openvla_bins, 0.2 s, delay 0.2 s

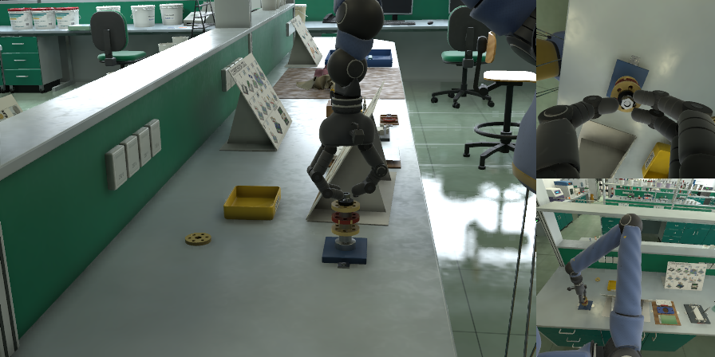R 161 35 1411, 3 96 29, -99 6 -11, 19, tips 0 -22 158, 15 20 160, -15 20 160. Camera 590, -3 -95 -30

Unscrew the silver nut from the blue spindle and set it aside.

127 128 128 131 198 148 32 128 128 128 128 128 128 128 128 128
